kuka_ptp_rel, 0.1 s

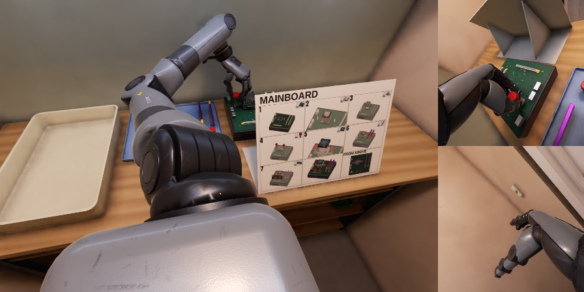R joints -3 30 35 138 -134 53 -93, 513 -296 405, 79 61 -4, 61 -79 8, 96, tips 17 -13 122, 29 106 123, 6 107 125, -18 107 121. L joints -33 66 51 74 103 -90 -71, 259 714 121, 0 1 -100, -85 52 1, 21, tips 18 -27 124, 25 -64 125, 6 -64 124, -13 -42 57. Torso joints 646. Head 79 49. Camera 65 77 578, 13 64 -75, 98 -19 0

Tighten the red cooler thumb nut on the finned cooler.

R: PTP_REL {A1 -0.06, A2 -0.03, A3 0.00, A4 -0.03, A5 0.03, A6 -0.08, A7 -0.06}
L: PTP_REL {A1 -3.07, A2 -2.61, A3 1.37, A4 5.34, A5 -2.66, A6 5.35, A7 8.99}
L: GRIP(26.3)
L: SET_thumb({thumb_x -0.3, thumb_y 2.1, thumb_z -0.5})
L: SET_index({index_x 0.5, index_y -2.6, index_z 0.0})
L: SET_middle({middle_x 0.0, middle_y -1.8, middle_z 0.0})
L: SET_ring({ring_x -0.1, ring_y 0.1, ring_z 1.3})
